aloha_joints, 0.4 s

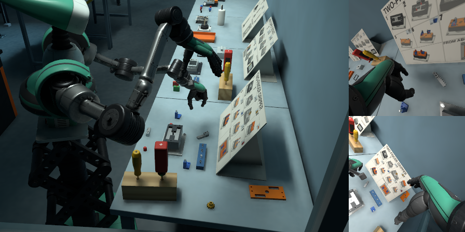R joints 94 65 -45 109 -100 104 -144, 450 -297 421, 0 0 -100, 100 1 0, 96, tips 15 -12 123, 21 106 124, 4 106 125, -13 107 122, -28 104 102. L joints 59 7 -56 87 16 -97 63, 552 -30 121, -1 0 -100, -98 -18 1, 26, tips 15 -18 124, 15 -75 126, 6 -43 74, -10 -40 66, -22 -39 60. Torso joints 298. Base. Camera 111 -1187 883, 23 80 -55, 96 -28 0
[1.029, 0.114, -0.981, 1.513, 0.275, -1.693, 1.101, 0.27, 0.015, -0.018, 0.124, 0.015, -0.075, 0.126, 0.006, -0.043, 0.074, -0.010, -0.040, 0.066, -0.022, -0.039, 0.060, 1.645, 1.142, -0.791, 1.899, -1.753, 1.817, -2.516, 1.00, 0.015, -0.012, 0.123, 0.021, 0.106, 0.124, 0.004, 0.106, 0.125, -0.013, 0.107, 0.122, -0.028, 0.104, 0.102, 0.298, 0.000, 0.000, 0.000]

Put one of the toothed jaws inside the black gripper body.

[1.139, -0.102, -1.156, 1.137, 0.298, -1.532, 1.261, 0.27, 0.015, -0.018, 0.124, 0.016, -0.075, 0.126, 0.006, -0.044, 0.074, -0.010, -0.041, 0.065, -0.021, -0.039, 0.060, 1.647, 1.139, -0.791, 1.899, -1.754, 1.819, -2.514, 1.00, 0.015, -0.012, 0.123, 0.021, 0.106, 0.124, 0.004, 0.106, 0.125, -0.013, 0.107, 0.122, -0.028, 0.104, 0.102, 0.298, 0.000, 0.000, 0.001]
